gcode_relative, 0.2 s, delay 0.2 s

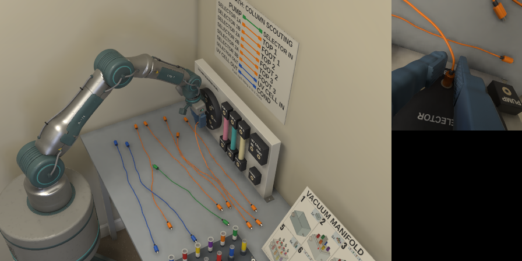R 725 14 89, 19 -2 -98, 12 99 0, 16. Base. Camera -201 -1169 1451, 44 58 -69, 79 -61 0

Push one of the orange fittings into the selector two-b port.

G91 G1 X-3.0 Y0.8 Z2.9 A-0.3 B-0.3 C0.1 S26.6
